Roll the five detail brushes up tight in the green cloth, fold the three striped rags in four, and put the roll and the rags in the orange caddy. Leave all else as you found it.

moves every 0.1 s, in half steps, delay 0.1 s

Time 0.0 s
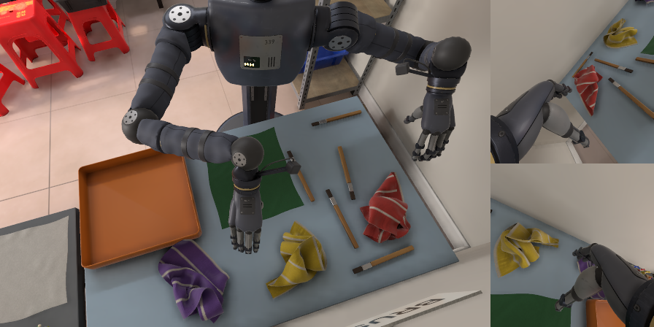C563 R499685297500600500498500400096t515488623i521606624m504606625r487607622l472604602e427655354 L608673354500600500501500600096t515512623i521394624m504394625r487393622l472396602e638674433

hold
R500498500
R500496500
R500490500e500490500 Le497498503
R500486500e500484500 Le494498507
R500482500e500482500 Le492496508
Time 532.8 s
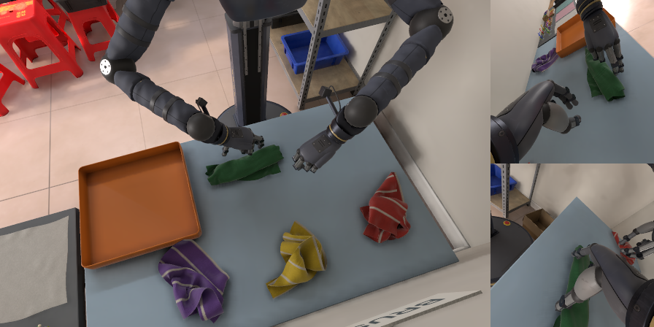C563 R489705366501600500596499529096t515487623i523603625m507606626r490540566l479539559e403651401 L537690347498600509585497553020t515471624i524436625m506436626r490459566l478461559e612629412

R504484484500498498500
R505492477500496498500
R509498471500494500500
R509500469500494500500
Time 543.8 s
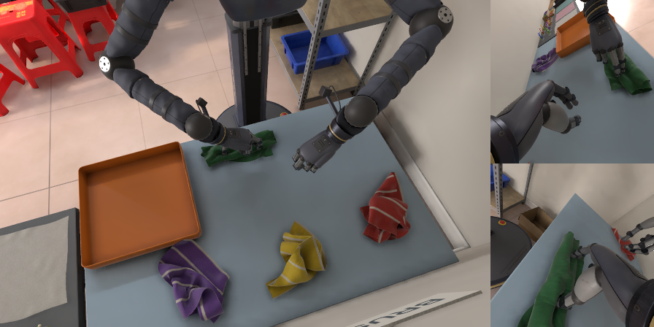C563 R488710368503600500597497524096t516492623i523599625m506606626r490540566l479539559e401651405 L537690347498600509585497553020t515471624i524436625m506436626r490459566l478461559e612629412

hold
Ri499496501m502499499
Rt500500499i499496501
Ri499495501
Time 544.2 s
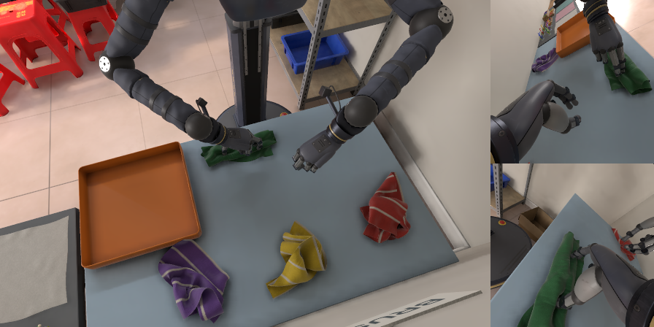C563 R488710368503600500597497524095t516492623i523598626m506606625r490540566l479539559e401651405 L537690347498600509585497553020t515471624i524436625m506436626r490459566l478461559e612629412

Ri499495501
Rt500502501
Rt500500502m502499501
Rt500498501
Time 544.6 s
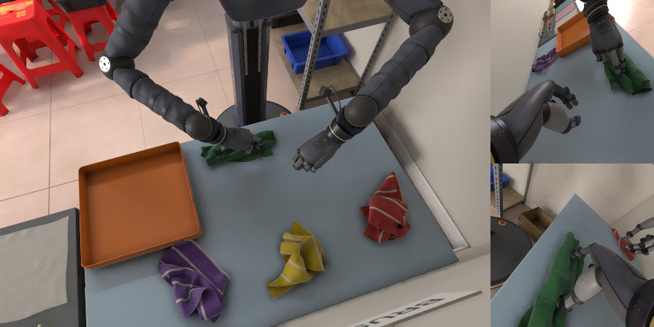C563 R488710368503600500597497524095t515492623i523597626m506606625r490540566l479539559e401651405 L537690347498600509585497553020t515471624i524436625m506436626r490459566l478461559e612629412

Rt500497500m502500501
Rt500497499
Rt500497499
Rt500498499i498496501m502500500
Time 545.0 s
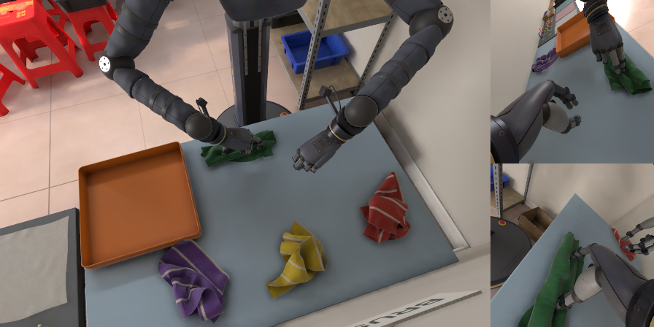C563 R488710368503600500597497524096t515489623i523597626m506606626r490540566l479539559e401651405 L537690347498600509585497553020t515471624i524436625m506436626r490459566l478461559e612629412

hold
Ri498497501
Rt500500501i499498500
Ri499499500
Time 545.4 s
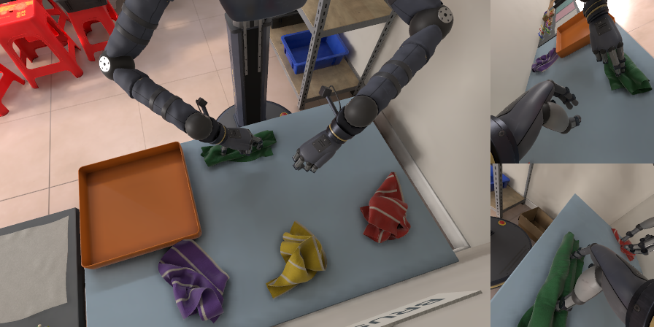C563 R488710368503600500597497524096t515487622i523596627m506606625r490540566l479539559e401651405 L537690347498600509585497553020t515471624i524436625m506436626r490459566l478461559e612629412

Ri499500500m502500500
hold
Ri499500500m502500500 Lt500503500i500497500m500497500
R498500500i499501499 L501498496498498500500
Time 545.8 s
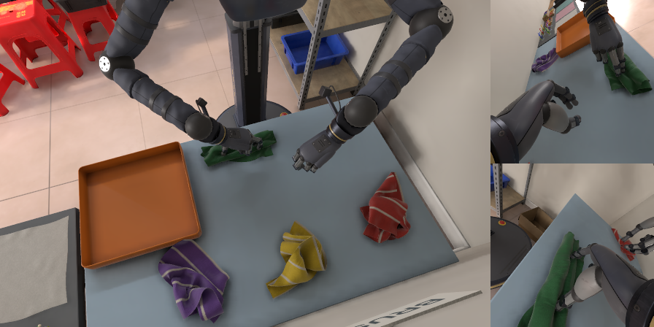C563 R488710368503600500597497524096t515488623i523597627m506607625r490540566l479539559e401651405 L537690347498600509585497553020t515471624i524436625m506436626r490459566l478461559e612629412

R498496500 L500498492498494500500
R500488500i499501499 L501496488496490499500
R500480500 L500494484492486498500
R499472498 L501494478490482498500
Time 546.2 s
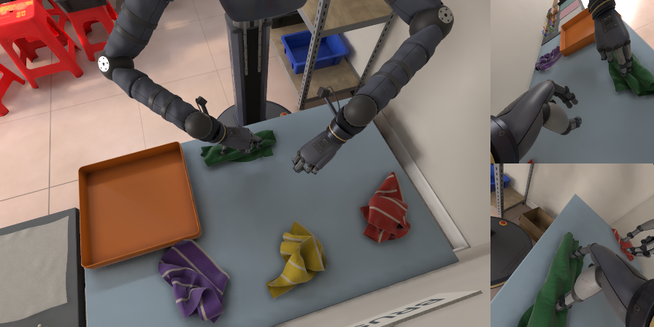C563 R488708368502600500597498525096t515488623i523598626m507607625r490540566l479539559e401651404 L537689345498600506581498558026t515474624i524433625m506433626r490459566l478461559e612629412

R499468496502502499500i499500501 L500494471490480498500
R499466494505506497500i498499501 L501494469490478498500
R497468487507510496500t500510501i500491501m500493500 L499494467488476497500
R492472482510514494500t500516501i501491499m499487500 L499494467488478497500
